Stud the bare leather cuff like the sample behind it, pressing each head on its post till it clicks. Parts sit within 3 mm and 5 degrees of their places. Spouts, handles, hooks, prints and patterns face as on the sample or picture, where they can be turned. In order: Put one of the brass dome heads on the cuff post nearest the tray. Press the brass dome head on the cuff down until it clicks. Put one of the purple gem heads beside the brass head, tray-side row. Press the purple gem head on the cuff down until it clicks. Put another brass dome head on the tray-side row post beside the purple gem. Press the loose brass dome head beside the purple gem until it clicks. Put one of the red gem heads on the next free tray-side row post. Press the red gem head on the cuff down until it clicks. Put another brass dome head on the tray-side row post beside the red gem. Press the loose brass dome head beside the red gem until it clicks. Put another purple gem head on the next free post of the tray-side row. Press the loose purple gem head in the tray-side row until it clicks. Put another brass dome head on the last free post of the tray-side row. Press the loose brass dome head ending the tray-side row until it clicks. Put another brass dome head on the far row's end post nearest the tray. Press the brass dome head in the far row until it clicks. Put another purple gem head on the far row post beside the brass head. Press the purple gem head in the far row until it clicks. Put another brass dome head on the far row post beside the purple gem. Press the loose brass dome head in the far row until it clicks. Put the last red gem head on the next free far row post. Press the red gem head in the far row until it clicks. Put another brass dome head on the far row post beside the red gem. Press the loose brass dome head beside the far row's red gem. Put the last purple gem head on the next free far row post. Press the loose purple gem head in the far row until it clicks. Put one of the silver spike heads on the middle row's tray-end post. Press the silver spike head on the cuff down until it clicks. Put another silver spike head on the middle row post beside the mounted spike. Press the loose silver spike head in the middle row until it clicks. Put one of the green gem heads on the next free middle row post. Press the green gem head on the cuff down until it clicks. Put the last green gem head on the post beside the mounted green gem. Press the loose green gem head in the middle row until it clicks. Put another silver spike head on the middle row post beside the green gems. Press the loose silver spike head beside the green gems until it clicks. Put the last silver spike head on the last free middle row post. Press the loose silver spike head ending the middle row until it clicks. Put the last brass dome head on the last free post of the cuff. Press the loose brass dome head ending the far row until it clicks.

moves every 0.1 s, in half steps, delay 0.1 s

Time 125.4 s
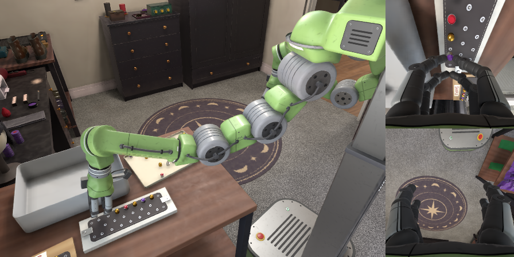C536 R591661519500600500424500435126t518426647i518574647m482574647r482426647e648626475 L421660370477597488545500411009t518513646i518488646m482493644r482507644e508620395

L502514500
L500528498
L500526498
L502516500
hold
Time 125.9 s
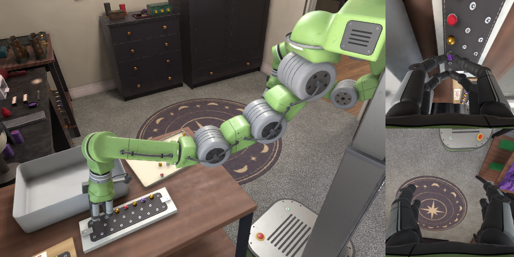C536 R591661519500600500424500435126t518426647i518574647m482574647r482426647e648626475 L420665370477597488545500411008t518513646i518488646m482493644r482507644e508621395

Lt500494497i500507498r500497499
Lt500494498i500505499m500502500r500498500
L502500500t500496499i500503500m500500501r500500501
hold
hold
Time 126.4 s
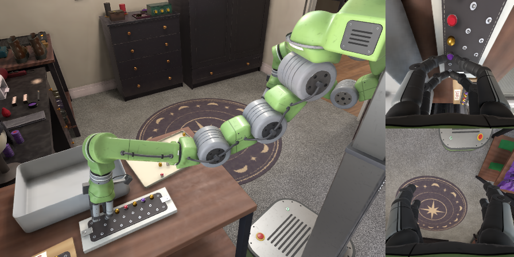C536 R591661519500600500424500435126t518426647i518574647m482574647r482426647e648626475 L420666370477597488545500411008t518513647i518488647m482493645r482507645e508621395

Lt500495498i500505498m500501499r500499499
Li500506498m500502499r500498499
Lt500496498i500505498
Lt500499500i500501500m500501500r500499500
L502498500t500501500i500499500m500499500r500501500
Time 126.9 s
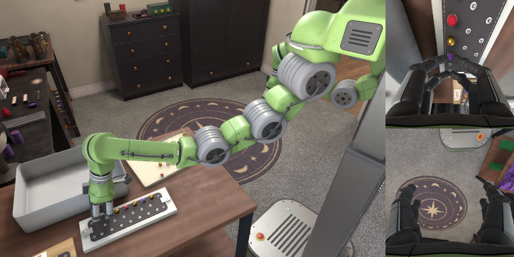C536 R591661519500600500424500435126t518426647i518574647m482574647r482426647e648626475 L420666370477597488545500411008t518513646i518489646m482493645r482507645e508621395

Lt500501500i500498500m500498500r500502500
L504496500t500502500i500497500m500497500r500503500
L506486501t500502500i500497500m500497500r500503500
L508478503t500504500i500496501m500496501r500504501
Lt500502500i500497500m500494501r500505501
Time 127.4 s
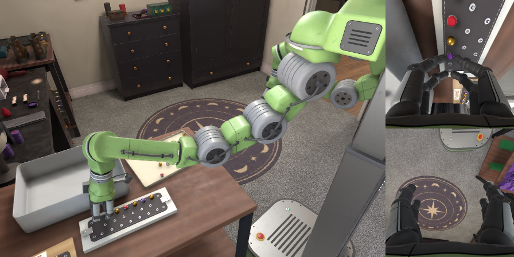C536 R591661519500600500424500435126t518426647i518574647m482574647r482426647e648626475 L421664370477597488545500411014t518516647i518485646m482490645r482510645e508621395

L504492500r500505501
Lt500499500m500496501r500504501
hold
L502498500m500498500r500502500
hold
Lt500494500i500505500m500505500r500495500
Lm500505500r500496500
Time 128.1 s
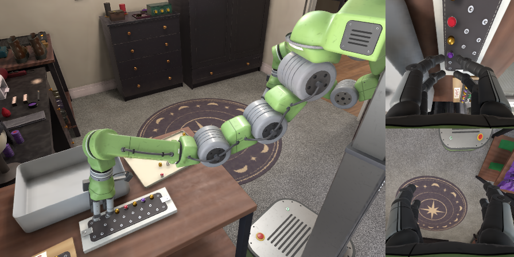C536 R591661519500600500424500435126t518426647i518574647m482574647r482426647e648626475 L421663370477597488545500411018t518517647i518483646m482484646r482516646e508621395

Lt500494500i500505500r500496500
Lt500494500i500505500m500505500r500495500
Lt500495500i500505500m500505500
Lt500495500i500505500m500505500r500495500
Li500505500m500505500r500495500
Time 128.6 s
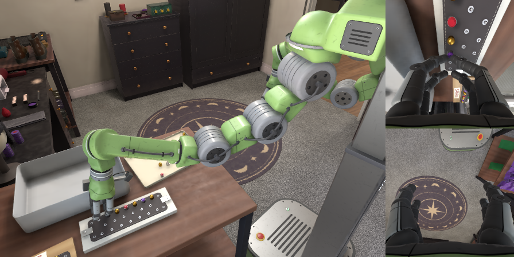C536 R591661519500600500424500435126t518426647i518574647m482574647r482426647e648626475 L421663370477597488545500411002t518507647i518490647m482490647r482510647e508621395

Lt500499500i500503500m500502500r500497500
L502508500t500492496i500510495m500510495r500490495
L502524500t500494497i500506497m500506497r500494497
L504540500t500492497i500509496m500509496r500492496
L504556502
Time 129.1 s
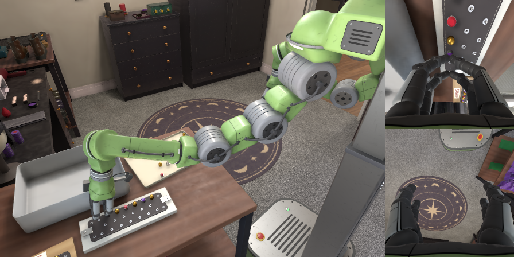C536 R591661519500600500424500435126t518426647i518574647m482574647r482426647e648626475 L421663370477596488545500411000t518505647i518492647m482494646r482506646e508621395

L502564504i500512496m500509496r500491496
Lt501492497i500513495m500511495r500490495
hold
Lt501494498i500511496m500508497r500492497
hold
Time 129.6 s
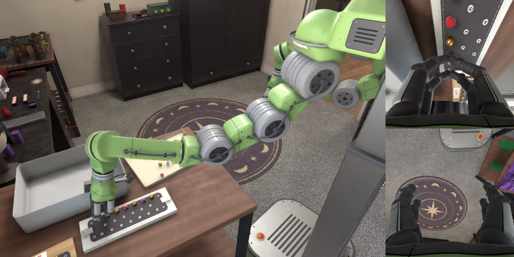C536 R592661519499600500424499435126t518426647i518574647m482574647r482426647e648626475 L421664370475596488545500411000t518504645i518491646m482495646r482506646e508621395

L502542504t501496499i500509497m500506497r500495497
L502506504t501505501i500500499m500497499r500503499
L509478505t501515501i500490500m500486500r500513500
L519462510t501518501i500486501m500483501r500516501
L546460520i500487501m500486501
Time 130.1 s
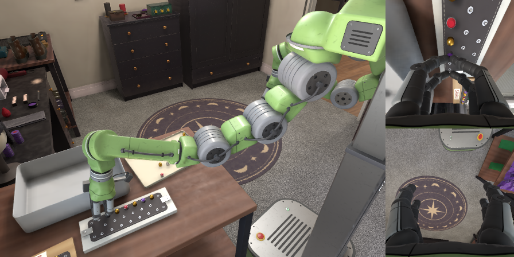C536 R591661519500600500424500435126t518426647i518574647m482574647r482426647e648626475 L421664370478597489545500411000t518507646i518491646m482493646r482508646e508621395

L578476533
L592492541
L593500547
L584502556
L575502565
